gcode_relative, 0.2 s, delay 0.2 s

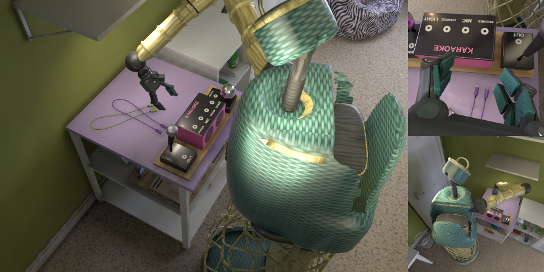R 514 -431 221, -55 8 -83, 44 87 -21, 78. Base. Camera 170 717 1496, 9 -61 -79, -99 -17 2

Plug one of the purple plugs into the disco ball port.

G91 G1 X23.0 Y-11.0 Z-38.7 A6.4 B6.4 C-0.5 S77.9
